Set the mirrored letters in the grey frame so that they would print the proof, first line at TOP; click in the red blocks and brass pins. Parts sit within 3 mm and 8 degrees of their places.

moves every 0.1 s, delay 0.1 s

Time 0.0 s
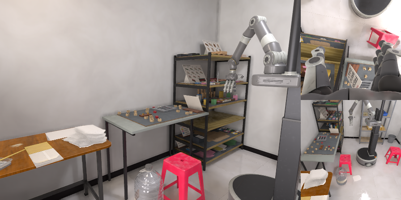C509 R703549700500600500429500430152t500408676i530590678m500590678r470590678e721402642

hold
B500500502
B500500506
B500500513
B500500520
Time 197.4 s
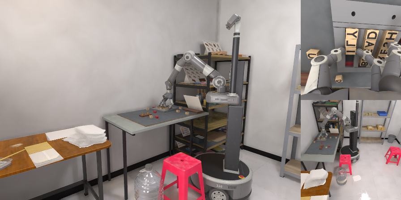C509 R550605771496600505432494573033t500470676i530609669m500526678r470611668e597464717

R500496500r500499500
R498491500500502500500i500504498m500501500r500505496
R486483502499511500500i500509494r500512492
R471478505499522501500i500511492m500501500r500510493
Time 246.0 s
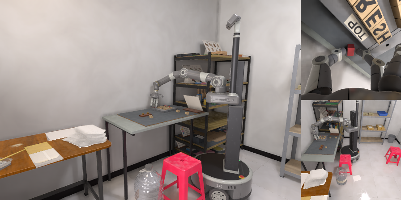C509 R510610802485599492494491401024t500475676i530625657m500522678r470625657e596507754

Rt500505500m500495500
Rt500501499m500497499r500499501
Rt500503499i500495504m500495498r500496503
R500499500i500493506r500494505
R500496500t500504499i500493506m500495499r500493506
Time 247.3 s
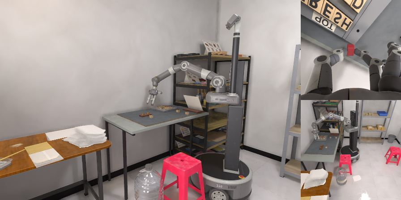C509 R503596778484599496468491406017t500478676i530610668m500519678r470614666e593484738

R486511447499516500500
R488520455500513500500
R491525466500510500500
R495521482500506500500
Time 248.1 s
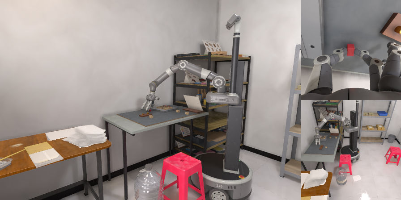C509 R496608754483599500445490417017t500478676i530610668m500519678r470614666e585486726

R500503500
R500501500
hold
hold
Rt500502499m500497499r500501499
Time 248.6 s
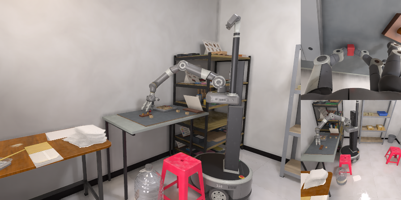C509 R496610754483599500445490417017t500478676i530610668m500519678r470614666e585487726

Rt500501500m500499500
Rt500499500m500501500r500501500
Rt500498500m500502500r500502499
Rt500496500m500503500
Rt500496500m500504500
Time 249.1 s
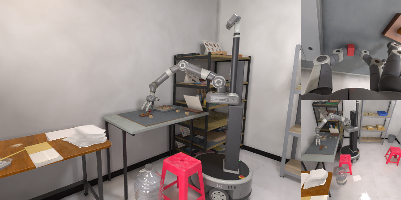C509 R496610754483599500445490417021t500476676i530610668m500521678r470613666e585487726

Ri500504497m500504500r500503497
Ri500509493r500507494
Ri500512492r500509493
R500496500i500510493r500508494
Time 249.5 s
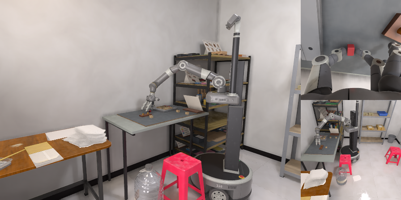C509 R496610754483599500445490417028t500473676i530613666m500524678r470616664e585487726

R500490500500502500500i500507495
R500480500500510499500r500502498
R500473500499520498500i500501499
R499476499498531497500i500501499
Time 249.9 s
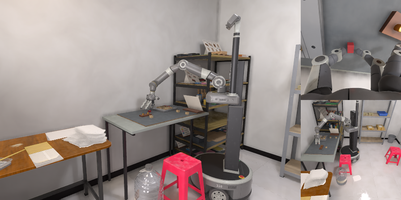C509 R496605754484599501439491421029t500473676i530624658m500525678r470623659e586484724

R499485499498539497500r500503497
R499494499497542497500i500502498
R500497500497543497500
R500499501497542498500r500504496
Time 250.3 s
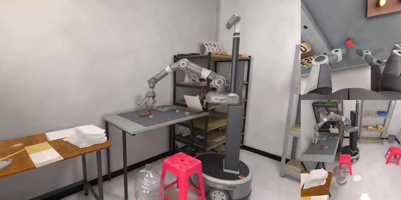C509 R496597753489599505406491466029t500473676i530623659m500525678r470622660e584483716

R499501499497541499500i500503497
R500504499496538500500
R500505501497533500500
R500505501498526500500
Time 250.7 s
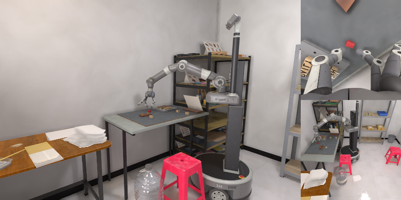C509 R496598754495600504406493534029t500473676i530622659m500525678r470622659e580488711

R499506500498519501500
R500504500499511501500
R501503500500504500500
hold
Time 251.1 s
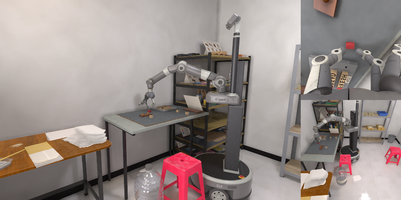C509 R496600754495600503418494556029t500473676i530622659m500525678r470622659e579490710

hold
hold
R500506500t500496500m500504500
R499513500t500494500m500506500
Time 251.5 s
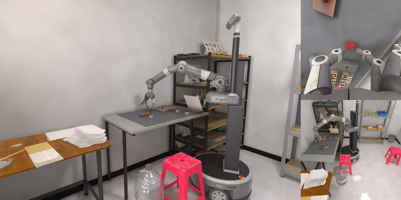C509 R496601754495600504418494557029t500473676i530622659m500525678r470622659e579490710

R499517500
R500515500
R500512500e497507498
R500508500e498505497
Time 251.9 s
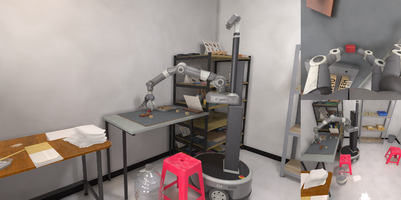C509 R496608753495600503418494557040t500467676i530622659m500531678r470622659e577495710

hold
R501500500500501500500
hold
hold
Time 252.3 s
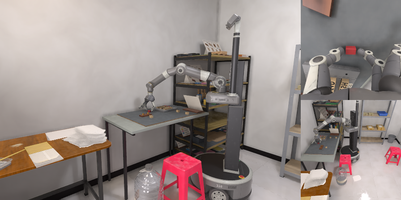C509 R496609753495600503418494557040t500467676i530622659m500531678r470622659e577495710

Rt500504500i500502498m500495500r500503497
R500500501t500505500m500494500
Rt500505500
Rt500505500i500503497m500495500r500503497
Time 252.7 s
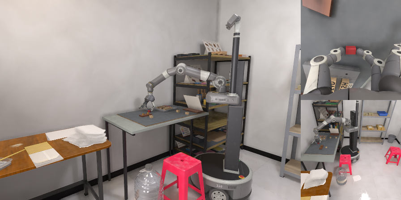C509 R496609754495600503418494557033t500470676i530621660m500526678r470621660e577495710

Rt500501500m500497499
Rt500503499i500501499m500494498r500501499
R500499500i500498501r500499501
R500496500t500504499i500497502r500497502
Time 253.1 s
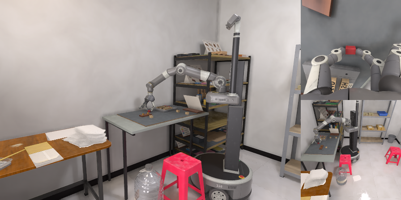C509 R496609754495600503418494557029t500472676i530620661m500524678r470620661e577495710

R502490500i500498501r500498502
R509478504i500501499m500495499r500498502
R519469509500502500500r500496503
R536471517500504500500i500504497r500498501
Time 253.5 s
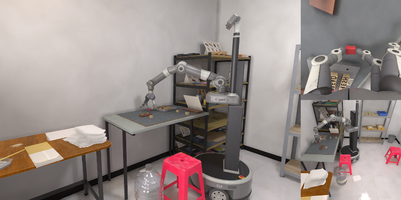C509 R498602755495600504419494558028t500473676i530612667m500524678r470618663e578491709

R549480522500504500500
R556488525499505500500
R557492526499505499500
R557495526500505499500
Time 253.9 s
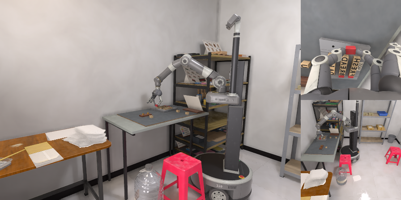C509 R520594765494600504423493563028t500473676i530613667m500524678r470610669e588473711

R557498526500505499500
R557500526500505499500
R556501526500505499500
R552503524499505499500
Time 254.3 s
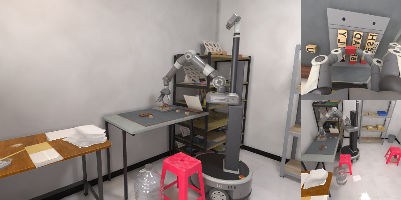C509 R546594776495600504428493569028t500473676i530613667m500524678r470610669e599462716

R545506521499504499500
R533509515500503499500
R521511509
R510509504
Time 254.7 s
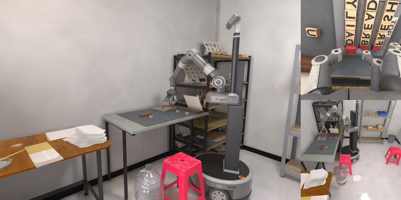C509 R563597784495600504432494573028t500473676i530613667m500524678r470610669e606458723

R503505502
R500502500
Re496501496
hold
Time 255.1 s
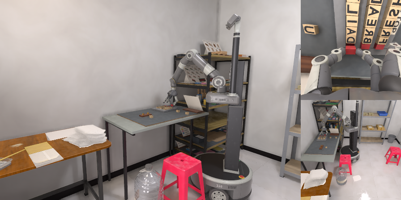C509 R565599785496600504432494573028t500473676i530613667m500524678r470610669e605459724

hold
R499503500
R498506500
R498508499
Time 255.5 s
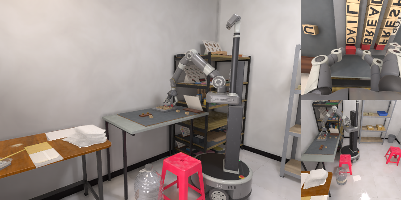C509 R565600785496600504432494573028t500473676i530613667m500524678r470610669e605459724

R499508499
R499506499
R499504499
R499504499
